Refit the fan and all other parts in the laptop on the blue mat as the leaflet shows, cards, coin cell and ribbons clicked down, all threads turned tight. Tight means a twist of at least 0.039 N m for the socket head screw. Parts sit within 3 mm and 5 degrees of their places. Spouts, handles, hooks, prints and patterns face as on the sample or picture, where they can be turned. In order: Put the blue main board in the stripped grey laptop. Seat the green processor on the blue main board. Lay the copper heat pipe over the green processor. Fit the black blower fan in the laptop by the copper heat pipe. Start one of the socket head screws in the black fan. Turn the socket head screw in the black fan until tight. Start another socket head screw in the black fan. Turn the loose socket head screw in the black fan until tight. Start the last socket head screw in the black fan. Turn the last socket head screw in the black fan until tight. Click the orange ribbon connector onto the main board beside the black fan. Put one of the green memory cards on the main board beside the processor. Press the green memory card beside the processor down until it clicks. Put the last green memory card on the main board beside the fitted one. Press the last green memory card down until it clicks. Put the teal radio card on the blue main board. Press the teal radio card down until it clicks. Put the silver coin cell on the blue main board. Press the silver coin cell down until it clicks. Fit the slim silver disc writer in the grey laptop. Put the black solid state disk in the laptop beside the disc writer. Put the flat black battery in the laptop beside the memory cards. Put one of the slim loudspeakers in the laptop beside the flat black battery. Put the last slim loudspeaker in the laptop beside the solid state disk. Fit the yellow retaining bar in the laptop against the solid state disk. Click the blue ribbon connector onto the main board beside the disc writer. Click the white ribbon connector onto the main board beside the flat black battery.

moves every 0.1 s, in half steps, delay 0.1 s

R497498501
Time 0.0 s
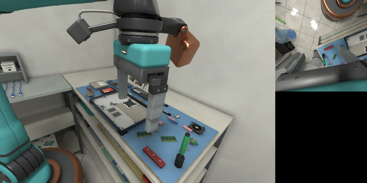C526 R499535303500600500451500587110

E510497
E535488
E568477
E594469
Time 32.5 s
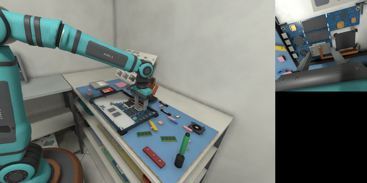C526 R509599406500600500436500576065

R497498500501500498505
hold
hold
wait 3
R498486499
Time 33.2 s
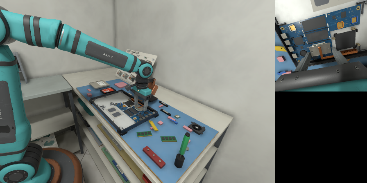C526 R509599406501600501436500576070

R503474497500504500500
R517468489500518500500
R535472480500538500500
R559480467500564500500
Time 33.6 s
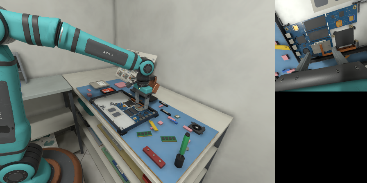C526 R511595405501600500441500581070

R573488460500586500500
R579494456500602500500
R576498456500608500500
R571498458498610500500
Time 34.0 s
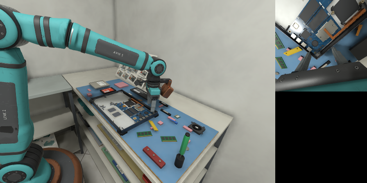C526 R524593398500600501494499600070

R569496462498610500500
R566498464498610500500
R564498465500610500500
R561498466500608500500
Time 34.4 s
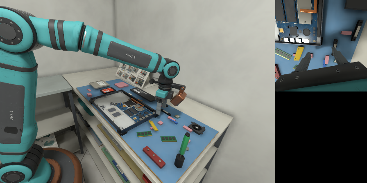C526 R539593389500600500568500573070

R561496466499608499500
R563498463498610499500
R566498464498610499500
R568498462500610500500
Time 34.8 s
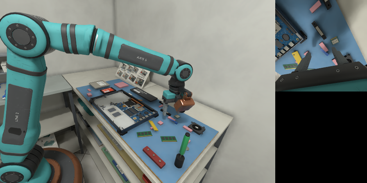C526 R550593384500600500598500520070

R571498461500610500500
R577498459500610498500
R582498456500604498500
R579502457500588500500
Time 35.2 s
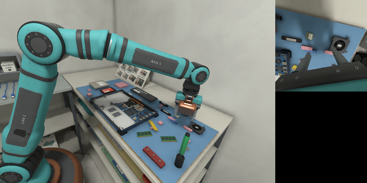C526 R566593375500600500583500444070

R569506460500568500500
R551510473500540500500
R530510484
R513506493
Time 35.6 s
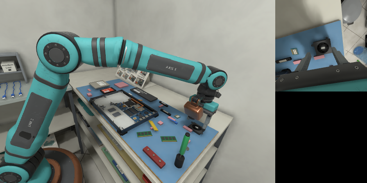C526 R576595369499600500561501421070

R504504495
hold
hold
hold
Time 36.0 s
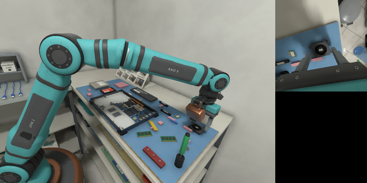C526 R578596368500600500561500421070

hold
hold
R498496503
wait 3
R497510500
R496522502
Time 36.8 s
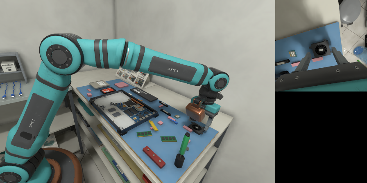C526 R578596369500600500561500421070

R496528502
R499520502
R497512500
R497506500498500499500
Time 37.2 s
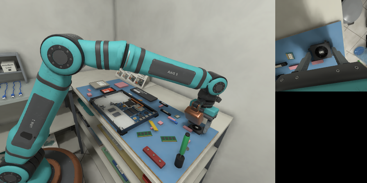C526 R578601369500600500561500421070

hold
hold
hold
R498496499500500500488
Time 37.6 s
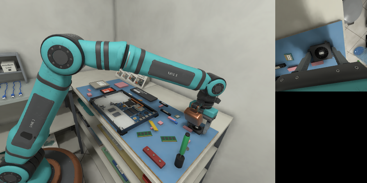C526 R577602369500600500561500421070

hold
hold
hold
R499496502501500498496
hold
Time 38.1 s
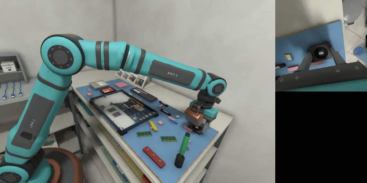C526 R577602369500600500561500421061

hold
hold
R497490500
R496480502500498500500
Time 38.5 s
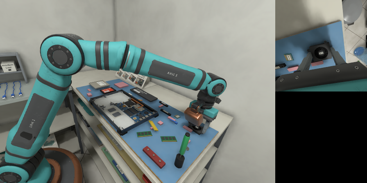C526 R578602369500600500561500421061

R491464505500490500500
R481454511500476500500
R453452526500452500500
R425458543500430500500
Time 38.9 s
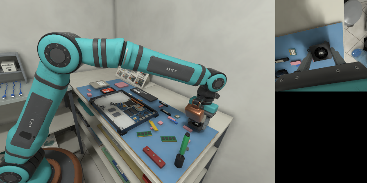C526 R576596370500600500569500427061

R405472554500410500500
R401486558500400500500
R404496555500396500500
R410498552500396500500
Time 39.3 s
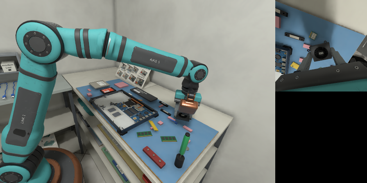C526 R559592380500600500597500477061

R414496549500396500500
R417496548500396500500
R417498547500394500500
R417496547500394500500
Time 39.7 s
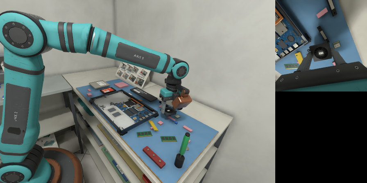C526 R543592389500600500590500544061

R418496547500394500500
R418496548500396500500
R415498548501396502500
R414498551501396502500
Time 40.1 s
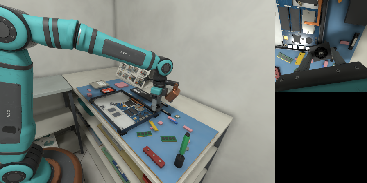C526 R528592398500600500541500591061

R410498551501394502500
R406496555502396500500
R398498560502398500500
R393498562502406500500
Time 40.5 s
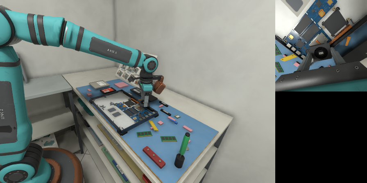C526 R511592408500600500474500597061

R404500555500430500500
R422504544502456501500
R449506528502480501500
R469508517
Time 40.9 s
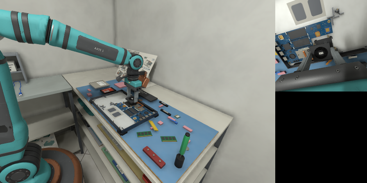C526 R494593418500600500437500577061

R486506507
R493504502500500500500
hold
hold
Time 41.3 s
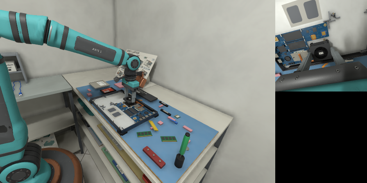C526 R492594419500600500436500577061

hold
hold
hold
R500500497
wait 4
R500502500
R500506500
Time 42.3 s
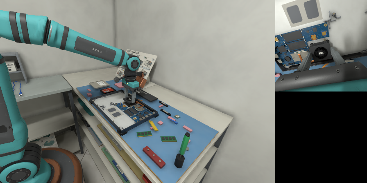C526 R492594419500600500436500577061

R498510499
R498510499500498500500
R498510499
R498510499
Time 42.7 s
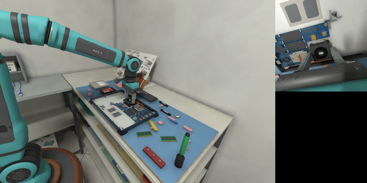C526 R492596419500600500435500576061

R497510500
R497508500
R498508499
R498506499
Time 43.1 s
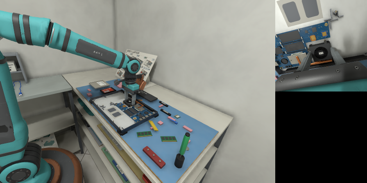C526 R492599419500600500435500576061

hold
R498498499500500500510
R498498499500500500505
hold
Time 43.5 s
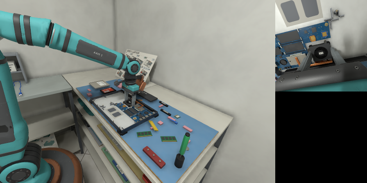C526 R492600419500600500435500576063

hold
hold
hold
hold
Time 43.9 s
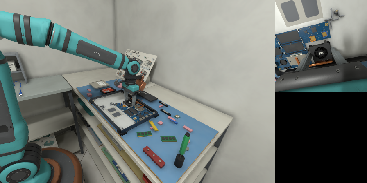C526 R492600419500600500435500576066

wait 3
R498482499
R500466494
R506460474501498498500
R513466445500496500460
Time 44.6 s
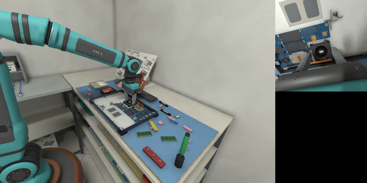C526 R492596418500600500435500576066

R522478408500494500460
R530488380500490500460
R535496359500488500473
R537498354500486500500
